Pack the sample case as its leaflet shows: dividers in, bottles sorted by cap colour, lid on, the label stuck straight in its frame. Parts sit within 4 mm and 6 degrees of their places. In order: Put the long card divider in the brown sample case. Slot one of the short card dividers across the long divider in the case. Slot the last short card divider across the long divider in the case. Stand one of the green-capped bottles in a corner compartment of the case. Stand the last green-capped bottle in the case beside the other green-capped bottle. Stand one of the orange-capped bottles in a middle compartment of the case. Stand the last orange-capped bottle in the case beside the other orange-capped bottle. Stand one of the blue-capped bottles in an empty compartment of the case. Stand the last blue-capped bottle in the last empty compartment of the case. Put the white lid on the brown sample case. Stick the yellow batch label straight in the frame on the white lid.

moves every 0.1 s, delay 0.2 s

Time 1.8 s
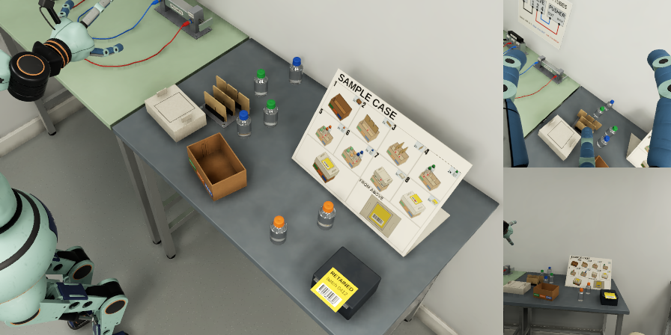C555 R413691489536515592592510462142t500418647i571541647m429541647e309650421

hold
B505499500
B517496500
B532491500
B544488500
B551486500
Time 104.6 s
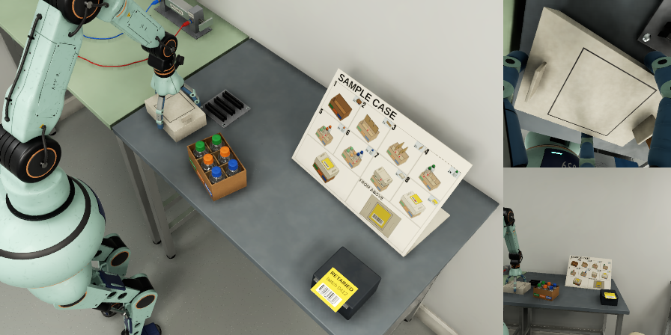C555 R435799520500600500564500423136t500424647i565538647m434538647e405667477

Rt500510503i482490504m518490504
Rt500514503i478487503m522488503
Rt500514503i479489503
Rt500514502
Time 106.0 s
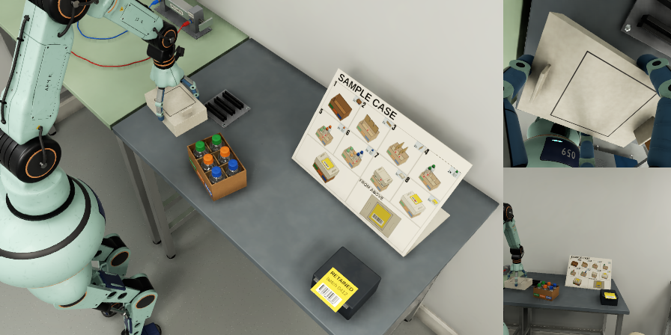C555 R438785516500600501562500422125t500430648i561535648m438535648e400660468

R521474468500504501500
R523479464500503501500
R525483462500503500500
R525484462499503500500
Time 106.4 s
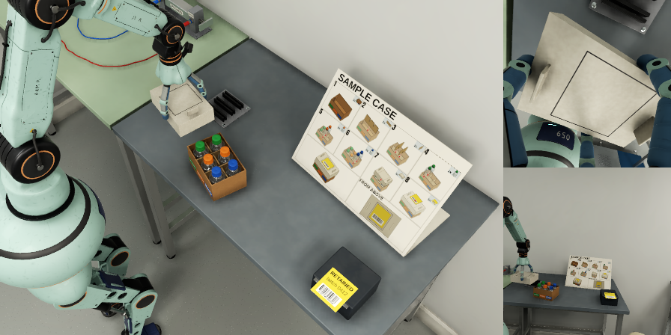C555 R446774505499600501559502419125t500430648i561535648m438535648e397655460

R525487462499503500500
R525491461499503499500
R525498461499504499500
R525504461500504500500i480488502m519488503
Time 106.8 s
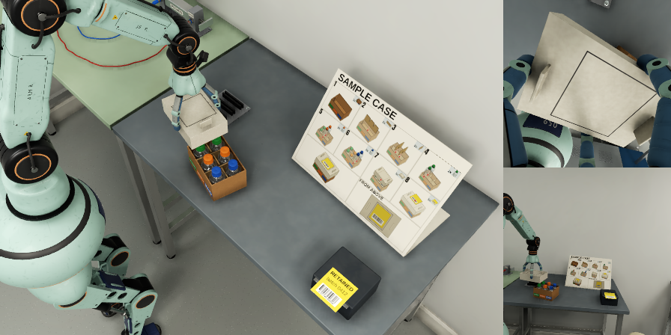C555 R457768488499600502555502416125t500430648i561535648m438535648e396653452

R523509466500503500500
R519511471
R513509480499502499500
R508506487
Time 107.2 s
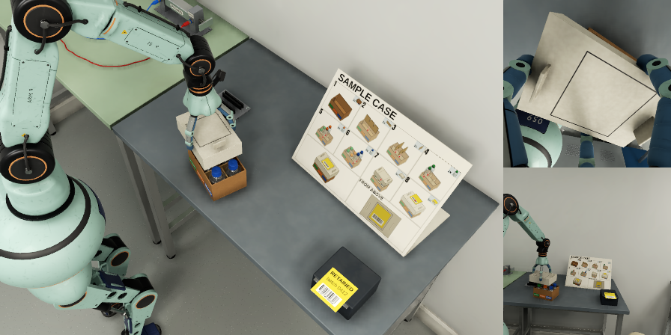C555 R467770472499600502551502414125t500430648i561535648m438535648e401654449

R504503494
hold
R500500500
hold
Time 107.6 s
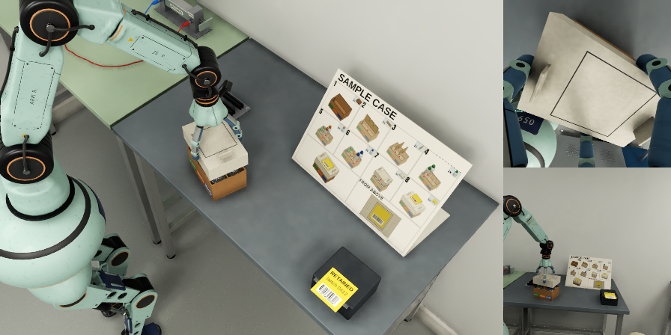C555 R470772467500600502549501413125t500430648i561535648m438534648e404655448

R500501500
R498504501500500498500
R495508501500500496500
R494511501500500495500
R495512501499500494500i481489502m520490503
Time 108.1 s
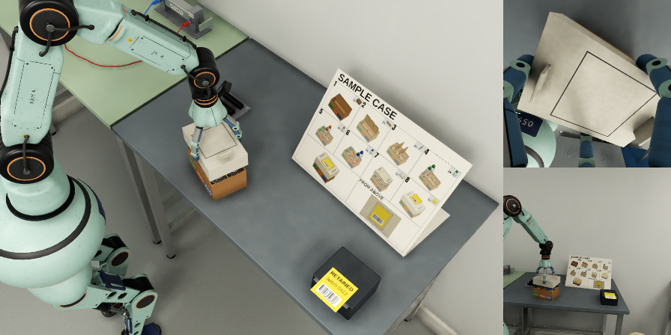C555 R470773467502600502549500413125t500430648i561534648m438534648e404655448

R497511500
R499509500
R502505499500500499500
R505502499
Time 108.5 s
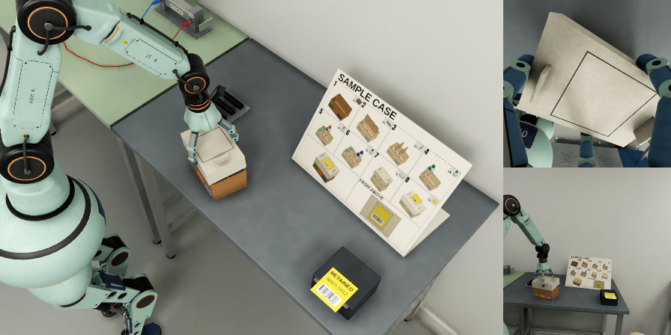C555 R468778467508600501549497413125t500430648i561534648m438535648e403655448

R504503499500500501500
R502505499500500502500
R502507500501500503500
R502509500501500504500
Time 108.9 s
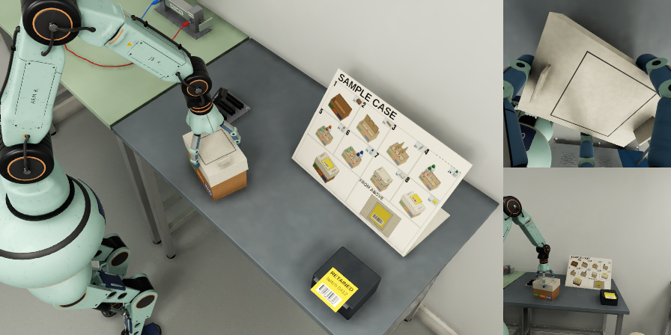C555 R469780467507600501549497413125t500430648i561534648m438535648e405656449

R502510500500500505500
R502510500500500504500
R502509500
R500507500500500501500t500510501i485492502m515492502
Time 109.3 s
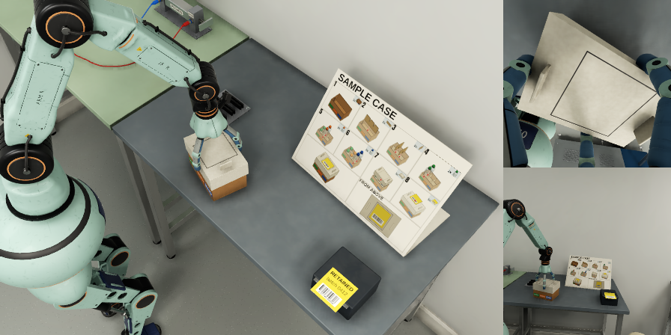C555 R470784467500600502549501413125t500430648i561534648m438535648e411659450

R500503500t500503501i495497501m505497501
Rt500499500i501501500m499501500
Rt500497500i503502500m497502500
Rt500495500i504503501m496503501
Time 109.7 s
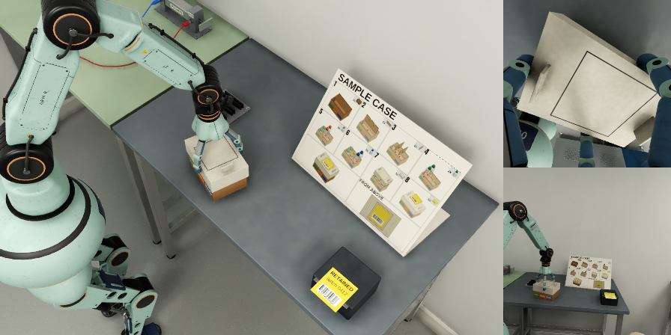C555 R470786467499600501550502413128t500428648i563535648m436535648e412660451

Rt500490499i507505500m494504500
Rt500492499m495503499
Ri503503499m497502499
Ri501501499
Rm499501499
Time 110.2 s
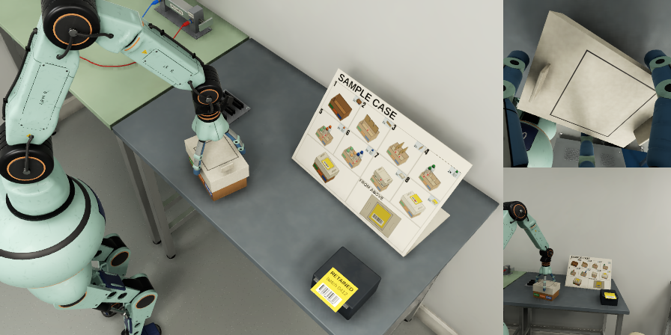C555 R470786467500600502549502413142t500418647i570540648m430539648e412660450

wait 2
R500496500
R500490499
R502484496501500500500
R505481491503501499500t500506500i495497500m505497500
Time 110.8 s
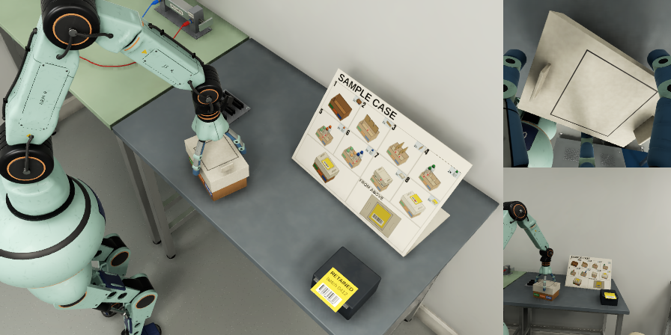C555 R470786467500600502549502413142t500418647i571541647m429540647e412660450

R509480482505502498500t500512500i490494500m511494500
R514482472507502497500t500512500i490495500
R520486462509503496500i491495500m510495500
R523491455511504495500t500493500i491495500m510495500
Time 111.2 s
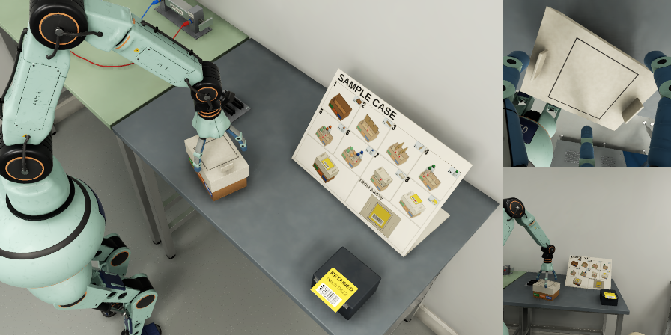C555 R473778463501600506548505413136t500424647i566538647m434537647e408657447

R525494451512504494500i491495500m510495500
R525495451512504493500i491495500m510494500
R525498451511505493500i491495500m510494500
R525502452511505493500i491495500m510494500
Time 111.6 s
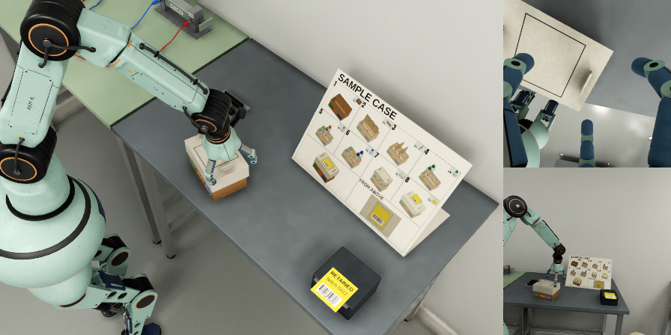C555 R482773445509597522544516412118t500424647i554531647m447531647e410657438

R525506452511504492500i491495500m510494500
R525509451511504491500i490494500m510494500
R524511451510504491500i490494500m510494500
R524511452510504491500i490494500m511494500
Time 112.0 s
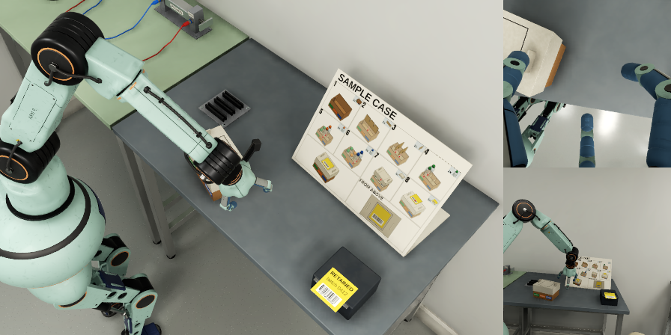C555 R494773424520590538540528413103t500421647i544526647m458524647e418662425

R524511452510505490500i489494500m511494500
R524511452509505490500i489494500m511494500
R524512452509505490500i488493500m511493500
R524512453509505490500i489494500m505497500
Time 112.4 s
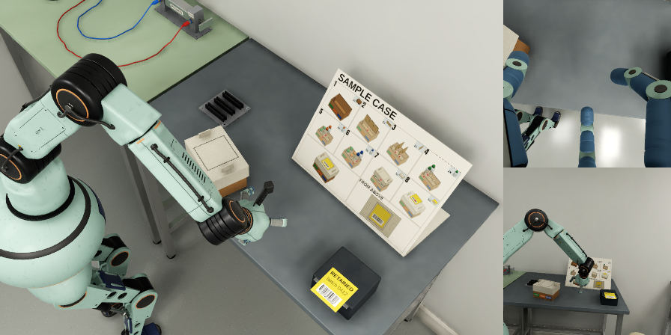C555 R507778401536578551539538416082t500421647i531518647m472517647e429676405

R524511453508505489500i494497500m505497500
R525511452508505488500t500508501i497498499m503498499
R525512452508505488500t500519500i493496496m509495496
R524512454508505488500t500519499i498499499m501499499
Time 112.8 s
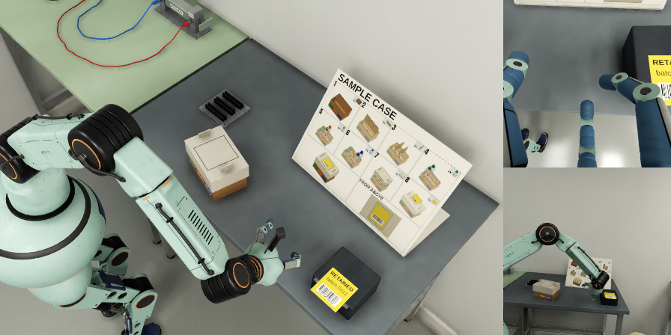C555 R518783380551564558539543419068t500421647i520512647m479512647e435692388

R521511459507504489500t500519499m500500501
R518509466505504491500t500516499m497502502
R514506475503503493500t500514500
R509504485502502495500t500512500
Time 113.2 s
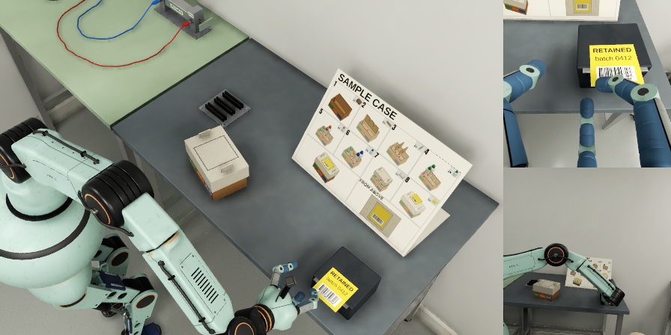C555 R527787363562549561541545421049t500442647i517510646m483510646e436709378

R504502493t500512500
Rt500512500
Rt500512500
Rt500512500
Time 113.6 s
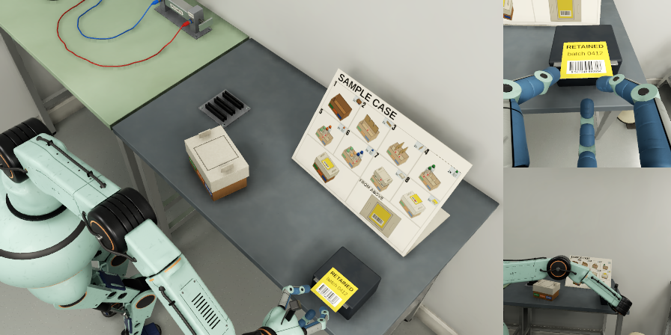C555 R532789355567542561542545422040t500458647i518511646m481511647e436720373

Rt500512500
Rt500504498i495497498m506497497
Rt500502500i501500501m500500499
R502500502t500503499i497498499m504498499
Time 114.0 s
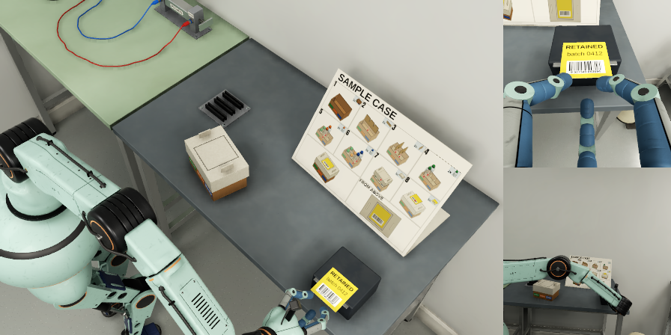C555 R532789356567542561542545421029t500475647i518511646m481511647e436720373

R504501503501499500500t500510497i492495496m508495496
R506502505501498500500t500501500i502501500m498501501
R508503508500498500500t500501500i499499500m501499500
R510502510500498500500t500497502i506504503m493504503
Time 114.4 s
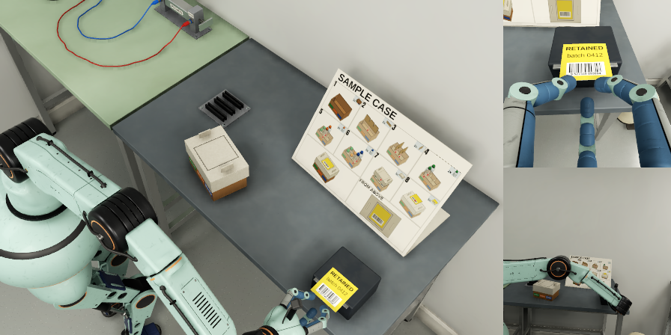C555 R533789357567542562543546422016t500481645i513507644m488507644e437722373

R511502510500498500500i504502502
R510502509t500500501
R508501507
R505500505
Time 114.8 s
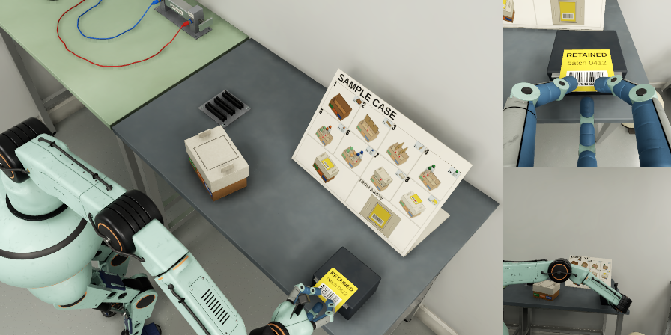C555 R536790360565542563545546423024t500478646i517510646m483510646e439725374

R503500504
R502499502
hold
hold
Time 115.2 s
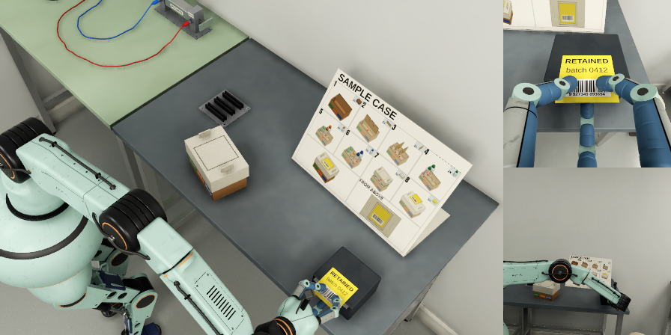C555 R539790363565542563545546423026t500479647i518510647m481511646e440725376

Rt500504500i497498500m503498500
Rt500505500i496498500m504498500
Rt500505500i495497500
Rt500505500i495497500m504498500
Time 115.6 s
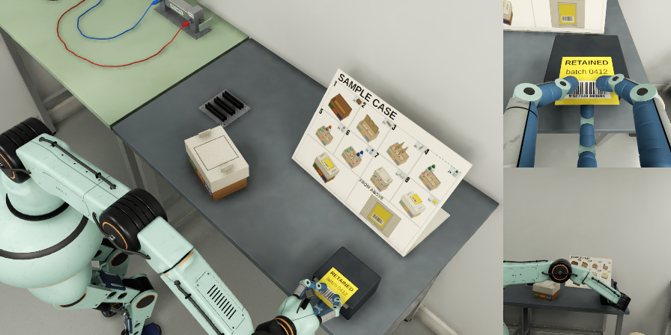C555 R539790363565542563545546423022t500482647i517509647m483510647e440725376

Rt500504500i496498500m504497500
Rt500501500i499499500m502499500
Rt500503499i495497498m504497498
Rt500501500i499499500m502499500
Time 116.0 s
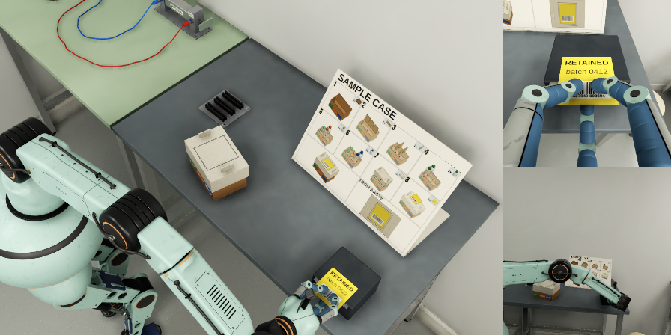C555 R539790363565542563545546423012t500486647i512507647m487507647e440725376

Rt500503499i496498498m503498498
R499500499t500502499i497498499m503498499
Rt500500501i501501501m500500501
R499501499t500499501
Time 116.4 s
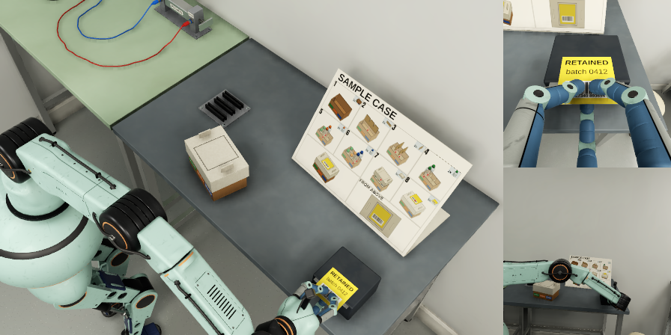C555 R539790363565542563545546423007t500488646i510505646m490506645e440725376

R499501499
R499500499i501501500
Rt500501500i499500500m501500500
R499500499t500504498i495497497m505497497
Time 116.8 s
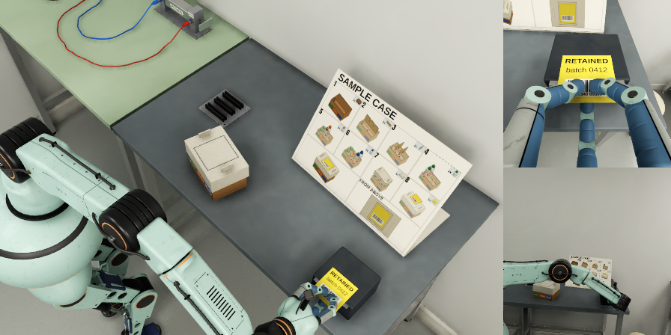C555 R539790362565542563545546423009t500488647i511506647m489506647e440725376

hold
Rt500501500i499500500m501500500
Ri499500500m502499499
Rt500502499i497500499m504498498
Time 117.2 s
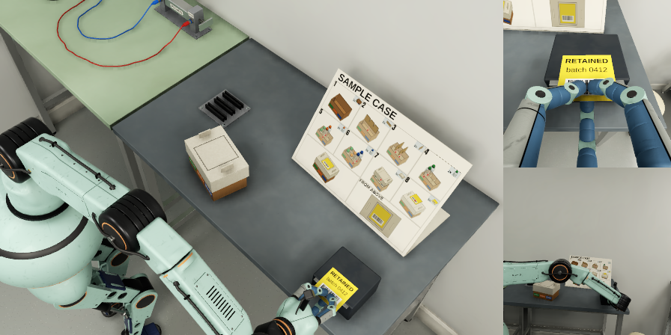C555 R539790362565542563545546423004t500490646i509504645m491505646e440725375

hold
hold
R500498500
R500496500499500502500
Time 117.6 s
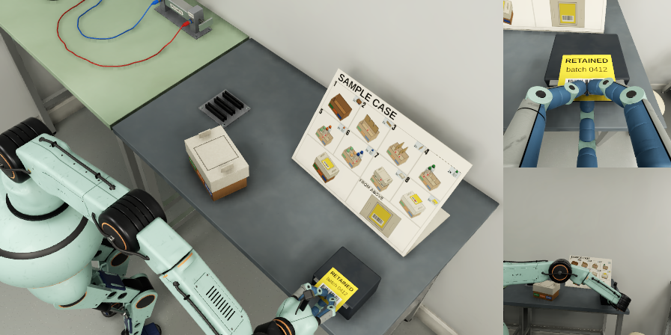C555 R538790362565542563545546423004t500490646i509504646m491505646e440725375

R501493501496500504500i497499499
R503489503494500505500
R505486505492499508500
R505485506490499511500
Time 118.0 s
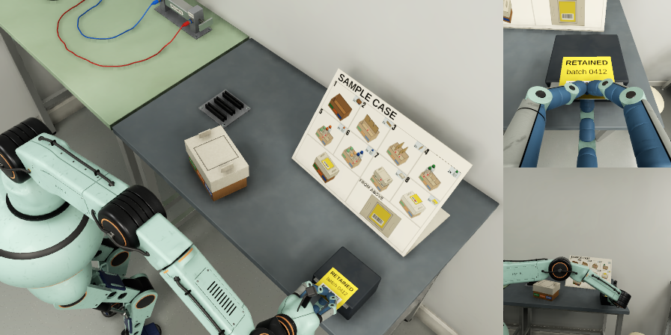C555 R539788363563547562544544422002t500491645i508504645m492505646e440723376

R507484506490500511500
R506484507491500509500
R504483504493500506500
R501481503497500504500
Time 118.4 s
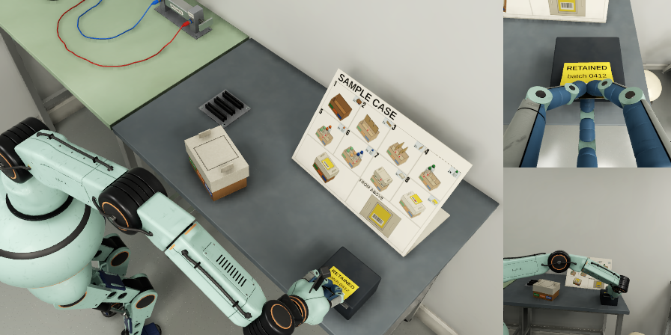C555 R541781365554565553538538416002t500491645i507503645m492505646e442714383

R498481503501501500500
R495483504504501496500
R491488508508500493500
R489493513510500492500
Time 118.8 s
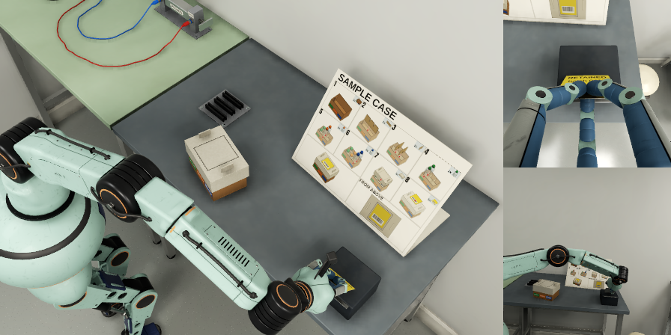C555 R541774366553567552536538415002t500491645i507503645m492505646e441709384

R486496518509502493500
R483496525507502495500
R479495534504502500500
R475495540501502504500
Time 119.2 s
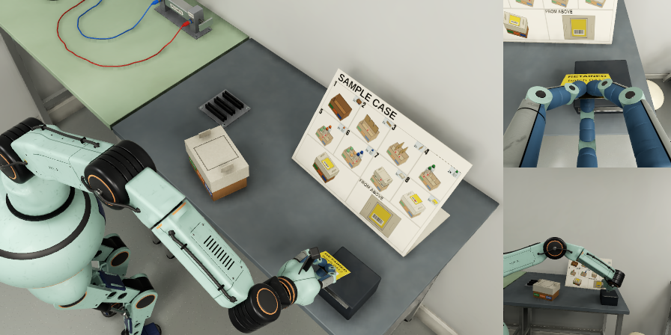C555 R535770375561552559539545420002t500491645i507503645m492505646e437697387

R473494544498502507500i498500499
R472494546496502509500
R471494546495502509500
R471493546495503509500
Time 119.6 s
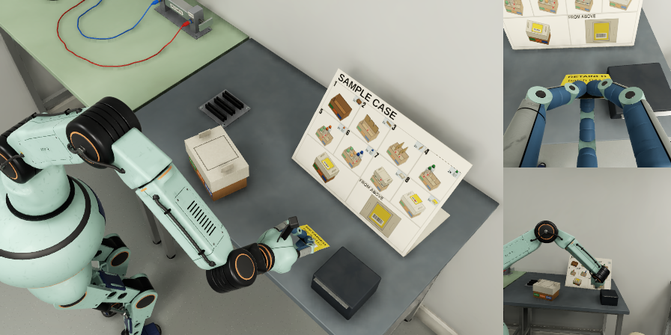C555 R525768390560557556533546418002t500491645i507503645m492505646e432683397

R471493546495503509500
R472494546495502509500
R472494546495502509500
R472494546495502508500
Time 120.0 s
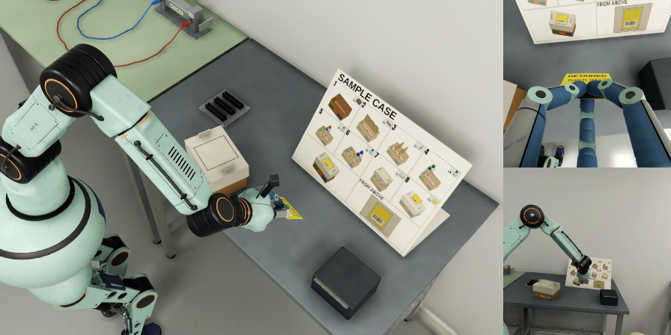C555 R511765411555568549523543413002t500491645i507503645m492505646e422667413

R471493547494502508500
R471493547494502508500
R472494546494502508500
R472495546494502507500
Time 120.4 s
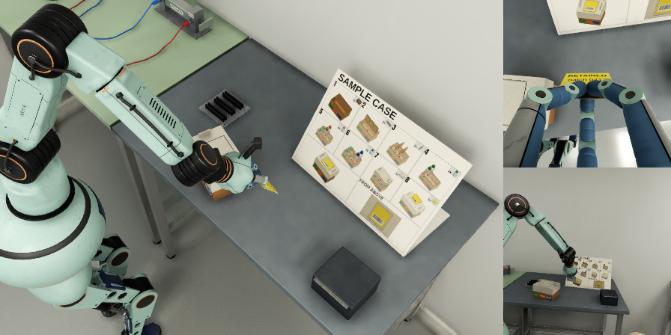C555 R499763431548578540515537409002t500491645i507503645m492505646e410657428

R471498547493503507500
R471501546493503507500
R475503542494502506500
R479505536495502505500
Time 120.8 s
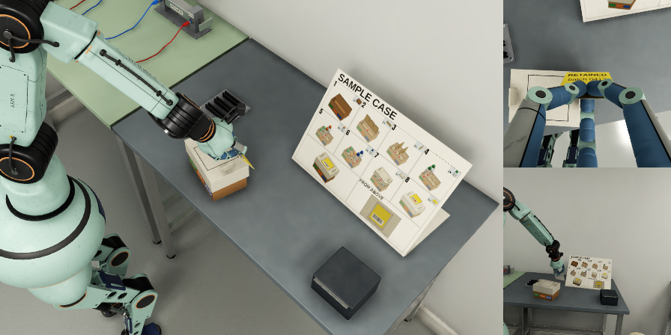C555 R484762453540587528507527404002t500491645i507503645m492505646e392650439

R484505526496502504500
R489504517498501503500
R494502509499501502500
hold
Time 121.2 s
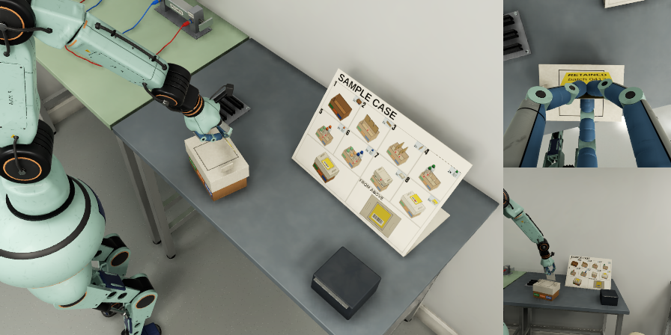C555 R477763464536591521504521402002t500491645i507503645m492505646e389649441

hold
hold
R500502499
R499505499
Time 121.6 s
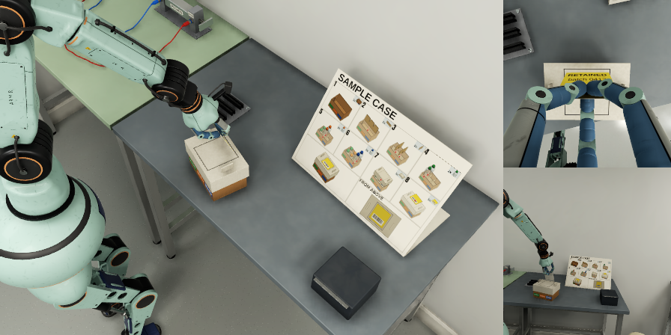C555 R476764465535591520503520402002t500491645i507503645m492505646e388649442

R496507498
R494509497
R492510495
R491511494
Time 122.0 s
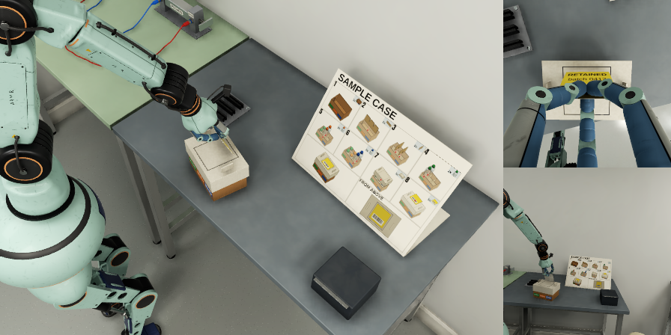C555 R474767464535591520503521402002t500491645i507503645m492505646e389649442

R491511494
R491512495
R492511496
R494510496
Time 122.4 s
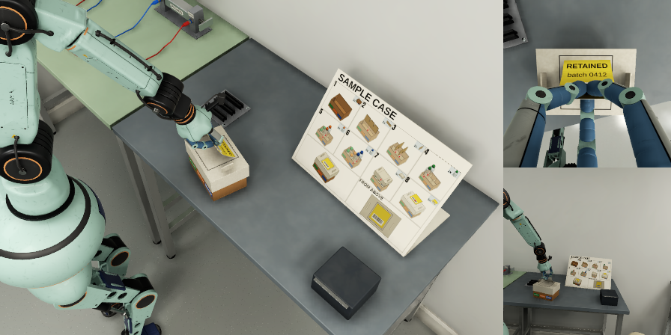C555 R471771462535591521503521402002t500491645i507503645m492505646e390649442

R495508497i499499500
R498505499
R499502500
Ri498500499
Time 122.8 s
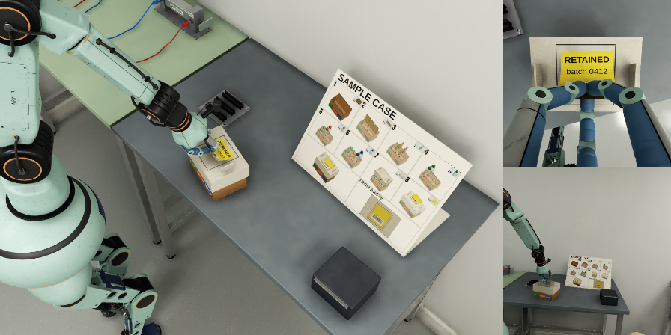C555 R468775461535591521503521402002t500491645i508503645m492505646e391650442

hold
hold
hold
R501501501500501500500
